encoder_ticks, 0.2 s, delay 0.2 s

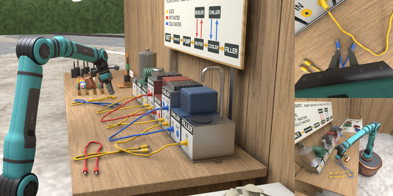R joints -48 13 92 -19 74 -103, 599 499 84, 27 -18 -95, -40 -91 6, 25. Base. Camera 180 -1420 536, 31 92 -24, 95 -32 -1
1498,2192,3090,1829,2888,873,25,0,0,2048

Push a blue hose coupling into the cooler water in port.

1478,2203,3102,1847,2845,926,25,0,0,2048
